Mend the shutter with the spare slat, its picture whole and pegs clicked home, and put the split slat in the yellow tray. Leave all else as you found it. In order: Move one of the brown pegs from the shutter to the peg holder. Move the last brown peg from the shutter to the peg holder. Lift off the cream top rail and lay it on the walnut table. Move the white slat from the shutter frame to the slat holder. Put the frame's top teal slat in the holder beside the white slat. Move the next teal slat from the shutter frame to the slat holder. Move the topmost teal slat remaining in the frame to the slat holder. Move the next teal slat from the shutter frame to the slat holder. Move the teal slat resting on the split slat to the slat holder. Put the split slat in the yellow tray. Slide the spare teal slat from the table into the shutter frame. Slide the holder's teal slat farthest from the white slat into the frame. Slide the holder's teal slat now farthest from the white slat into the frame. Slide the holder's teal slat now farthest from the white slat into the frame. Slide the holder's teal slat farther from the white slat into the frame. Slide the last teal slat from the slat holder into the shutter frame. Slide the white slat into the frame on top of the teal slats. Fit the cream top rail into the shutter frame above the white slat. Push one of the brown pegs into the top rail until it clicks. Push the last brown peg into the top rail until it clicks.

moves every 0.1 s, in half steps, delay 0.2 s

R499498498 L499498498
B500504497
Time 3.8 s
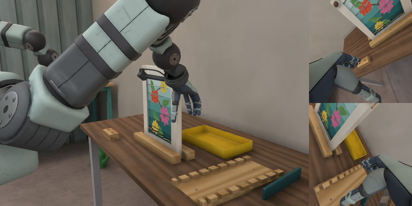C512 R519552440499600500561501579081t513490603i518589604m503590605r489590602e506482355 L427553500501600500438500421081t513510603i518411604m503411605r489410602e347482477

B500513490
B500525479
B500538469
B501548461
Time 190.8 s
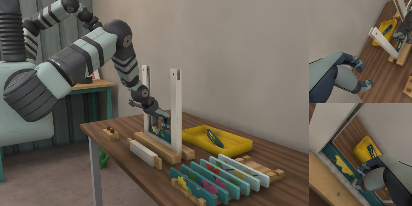C512 R504590516500600498586501551006t513528605i520547606m505546606r491536548e472493454 L449510559500600500401500484030t513482604i520439605m505439605r492466555e362480555

hold
R498498499t500499500i500501500m500501500
R498494499i500502500m500501500
R500490497t500497500i500503500m500503500
R500472497t500494500i500508500m500508500r500499502
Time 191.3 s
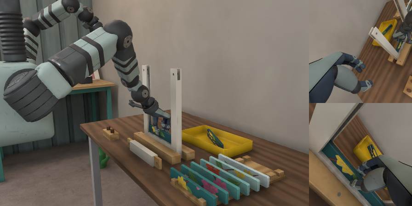C512 R504591516500600498586501551010t513526605i520548606m505548606r491536548e472494454 L449510559500600499401500484030t513482604i520439605m505439605r492466555e362480555

R496454495t500496500i500506500r500499504
R487444481502502501500t500499500r500498505
R477446461504504501500t500502499r500499505
R467466434m500500499
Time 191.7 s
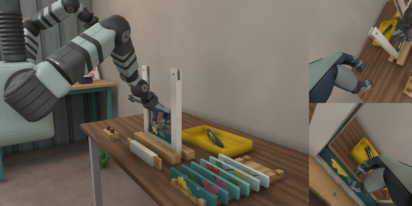C512 R504584515500600499586501551021t513521605i520555606m505555606r491535550e471490452 L449510559500600500401500484030t513482604i520439605m505439605r492466555e362480555

R461490412r500500502
R464504400
R477508396r500500501
R494508396e524486431
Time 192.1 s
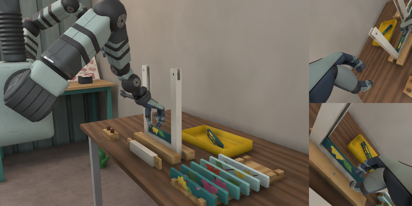C512 R497579500500600500587500550019t513524604i520555606m505555605r491534555e470480442 L449510559500600500401500484030t513482604i520439605m505439605r492466555e362480555

R511508397
R525508394
R534508396
R537504398
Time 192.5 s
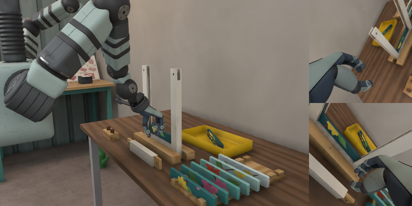C512 R497580478500600500587500550019t513524604i520555606m505555605r491534555e474476427 L449510559500600499401500484030t513482604i520439605m505439605r492466555e362480555

R540502401
R544498403
R546494403
R548490404497500500500e485534375
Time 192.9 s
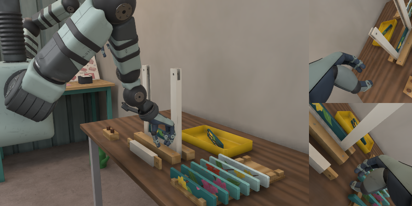C512 R505581457500600501587500550019t513524604i520555606m505555605r491534555e479478404 L449510559500600499401500484030t513482604i520439605m505439605r492466555e362480555

R550490408
R551494411
R547502415500500500500
R533530438
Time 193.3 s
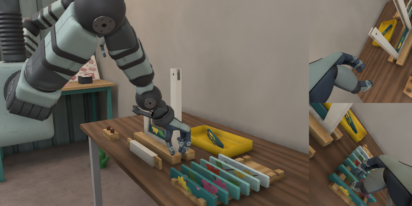C512 R516579437500600500587500550019t513524604i520555606m505555605r491534555e476485377 L449510559500600500401500484030t513482604i520439605m505439605r492466555e362480555

R520556463
R509562481
R500556493
R496546499
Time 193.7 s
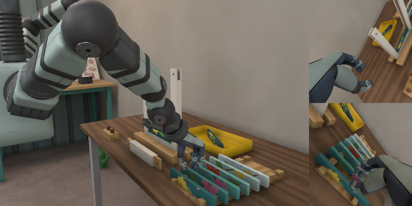C512 R523587426500600501587500550019t513524604i520555606m505555605r491534555e474494364 L449510559500600500401500484030t513482604i520439605m505439605r492466555e362480555

R497538500
R497522500
hold
hold
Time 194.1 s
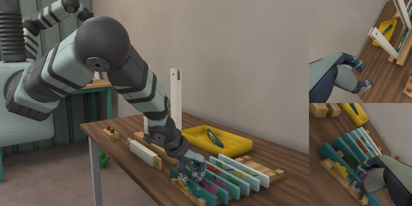C512 R523597425500600500587500550019t513524604i520555606m505555605r491534555e478501365 L449510559500600500401500484030t513482604i520439605m505439605r492466555e362480555

hold
R498498499
hold
R500498500
R499498502
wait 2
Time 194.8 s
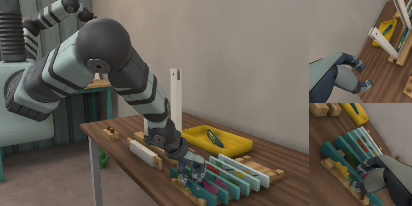C512 R523597425500600500587500550019t513524604i520555606m505555605r491534555e479501365 L449510559500600500401500484030t513482604i520439605m505439605r492466555e362480555

hold
R500502500t500503500i500495499m500497500
R500504500t500504500i500494499m500496500
R501504498t500504500i500494500m500496500
R500504500t500504500i500496500m500496500
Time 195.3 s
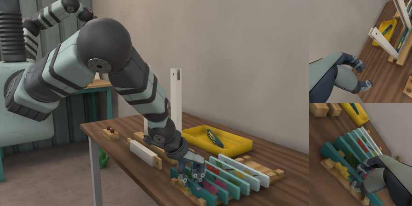C512 R523597426500600500587500550018t513524604i520554606m505555605r491534555e479501365 L449510559500600500401500484030t513482604i520439605m505439605r492466555e362480555

R498504499t500504500i500496500m500496500
R498504499t500504500i500499500m500496500
Rt500499500m500495500
Rt500503499i499497499m500499499
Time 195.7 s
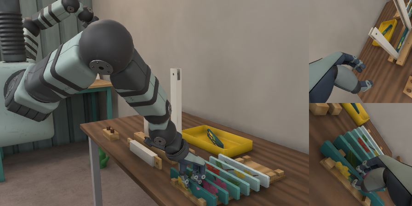C512 R523598426500600500587500550008t513528605i521549605m505550605r491534555e480502365 L449510559500600500401500484030t513482604i520439605m505439605r492466555e362480555

Rt501508497i499495498m500498498r500500498
hold
Ri499496499r500500497
Rt500507498m499497499
Rr500500498
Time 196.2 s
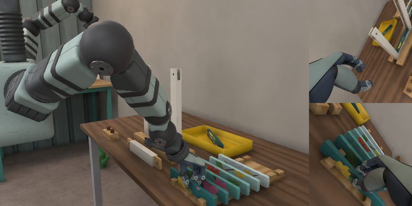C512 R523599426500600500587500550006t513529604i520548605m506549605r491534554e480502365 L449510559500600500401500484030t513482604i520439605m505439605r492466555e362480555

Rr500500498
R498494499e500502500
R498476499m500497499r500500498e491490496
R497450500e480474493
R499422502e471456496
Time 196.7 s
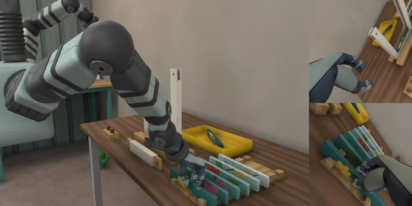C512 R523599426500600500587500550006t513529604i520548606m505549605r491534551e480502365 L449510559500600500401500484030t513482604i520439605m505439605r492466555e362480555

R499402504r500501499e463444500
R503392510e461438509
R509392519e466440520
R516396529e475444531
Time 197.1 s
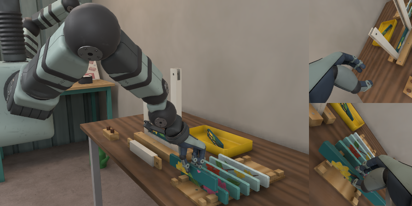C512 R524584426500600501587500550006t512529604i520548606m505549605r491534549e473494364 L449510559500600500401500484030t513482604i520439605m505439605r492466555e362480555

R520398537e482448539
R522398541
R520400540
R520400540
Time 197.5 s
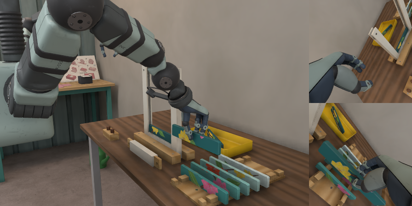C512 R527562432500600500587500550006t512529604i520548606m505549605r491535549e467482369 L449510559500600500401500484030t513482604i520439605m505439605r492466555e362480555

R520400540
R520400540500502500500
R520400540
R516402546
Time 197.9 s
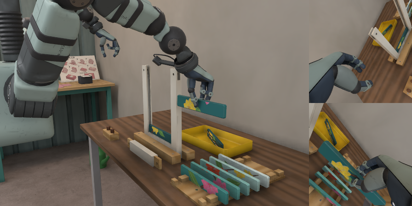C512 R532540441500600500587500550006t512529604i520548606m505549605r491535549e463473379 L449510559500600500401500484030t513482604i520439605m505439605r492466555e362480555

R506408556
R494422570
R481436580
R468454588
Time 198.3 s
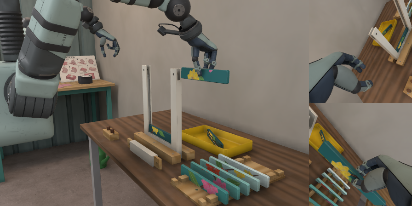C512 R535520451500600500587501549006t512529604i520548606m505549605r491535549e461466391 L449510559500600500401500484030t513482604i520439605m505439605r492466555e362480555

R458472591
R451486593
R447494593
R445498591
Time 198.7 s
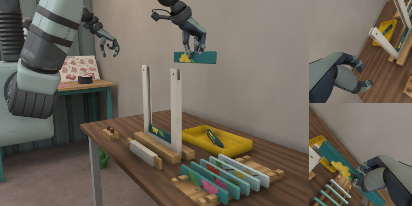C512 R529510470500600499587501549006t512529604i520548606m505549605r491535549e458462406 L449510559500600500401500484030t513482604i520439605m505439605r492466555e362480555

R445500591
R447498593
R445498591
R448502588503500500500
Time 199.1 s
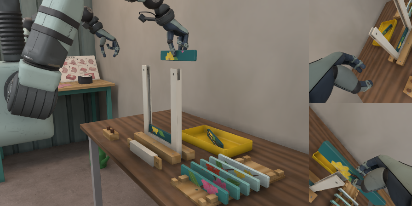C512 R518510490500600499587501549006t512529604i520548606m505549605r491535549e454462420 L449510559500600500401500484030t513482604i520439605m505439605r492466555e362480555

R453508582
R465516561
R478518541
R490512517
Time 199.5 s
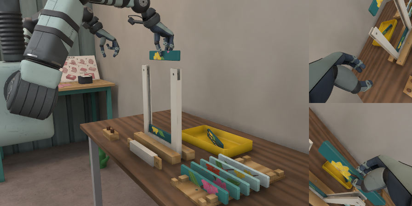C512 R507511510500600500587500549006t512529604i520548606m505549605r491535549e449464435 L449510559500600500401500484030t513482604i520439605m505439605r492466555e362480555

hold
hold
R500498497
hold
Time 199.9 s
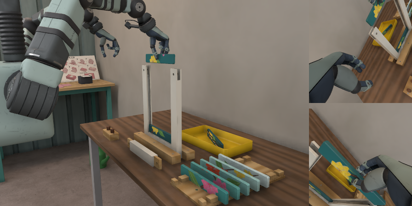C512 R504514516500600500587500549006t512529604i520548606m505549605r491535549e449466440 L449510559500600500401500484030t513482604i520439605m505439605r492466555e362479555

R500500497
R501504496501500498500
R499508494502502497500e511504498
R499510494e511504498
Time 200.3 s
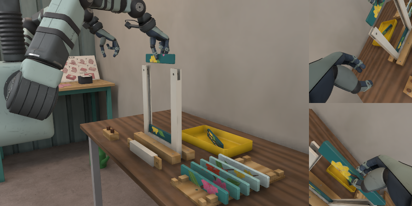C512 R504514516500600500587500549006t512529604i520548606m505549605r491535549e449466440 L449510559500600500401500484030t513482604i520439605m505439605r492466555e362480555

R501510496501502498500
hold
hold
R498498496501500498500
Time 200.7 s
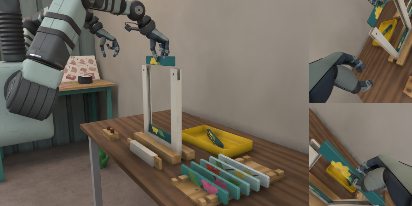C512 R504516516502600501588498548006t512529604i520548606m505549605r491535549e450466439 L449510559500600500401500484030t513482604i520439605m505439605r492466555e362480555

hold
Rt501506498i499495498r500501499
hold
hold
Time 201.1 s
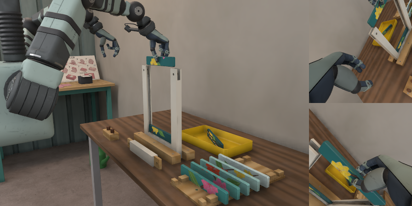C512 R504516516502600502588497548006t512529604i520548606m505549605r491535549e450466438 L449510559500600500401500484030t513482604i520439605m505439605r492466555e362480555

hold
R499500494
hold
hold
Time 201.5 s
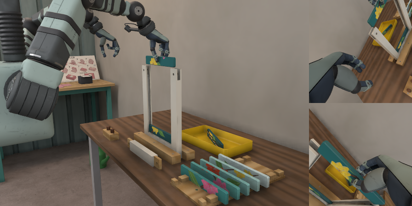C512 R504516516502600502588497548006t512529604i520547605m505548605r491536548e450466438 L449510559500600500401500484030t513482604i520439605m505439605r492466555e362480555

hold
R498498499499504502500
R498498499497506500500
hold
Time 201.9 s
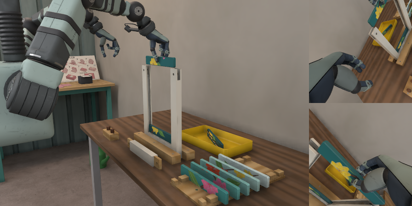C512 R504516515502600501588497548006t512529604i520547605m505548605r491536548e450466438 L449510559500600500401500484030t513482604i520439605m505439605r492466555e362480555

hold
R501500496
R501502496
R498504496
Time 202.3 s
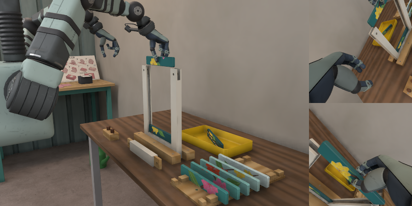C512 R504516516502600500589498546006t512529604i520547605m505548605r491536548e449467440 L449510559500600499401500484030t513482604i520439605m505439605r492466555e362480555

R497504498
R500506497
R500506497
hold
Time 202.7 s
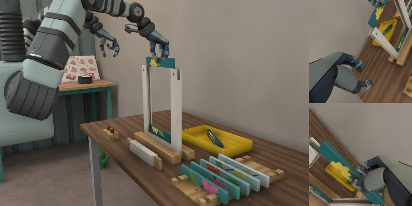C512 R504517516502600500589498546006t512529604i520547605m505548605r491536548e450467440 L449510559500600500401500484030t513482604i520439605m505439605r492466555e362480555

R498500496
hold
hold
R500516497
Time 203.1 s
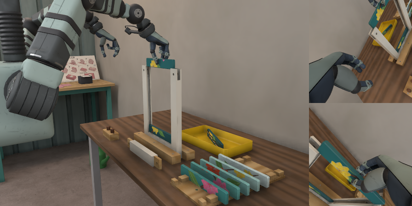C512 R504518516502600500589498546006t512529604i520547605m505548605r491536548e450467440 L449510559500600500401500484030t513482604i520439605m505439605r492466555e362480555

R500534497
R500546497
R500550497
R498558499
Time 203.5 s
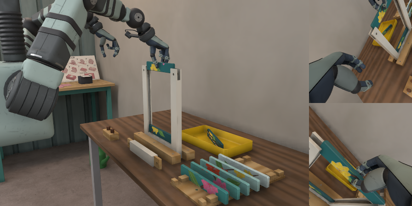C512 R504523516502600500589498546006t512529604i520547605m505548605r491536548e451467439 L449510559500600500401500484030t513482604i520439605m505439605r492466555e362480555

R498568499
R500584497
R500594497
R500600497
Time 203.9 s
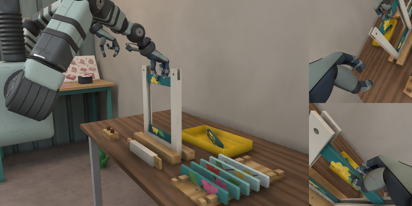C512 R504537516502600500589498546006t512529604i520547605m505548605r491536548e455469440 L449510559500600500401500484030t513482604i520439605m505439605r492466555e362480555

R500600497
R500600497
R500598497
R498592499t502507498i499497499m500497498
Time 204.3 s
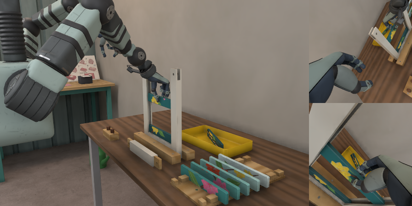C512 R504558516502600500589498546006t512529604i520547605m505548605r491536548e461475445 L449510559500600500401500484030t513482604i520439605m505439605r492466555e362480555

R498584499
R500564497
R501542498
R500520497
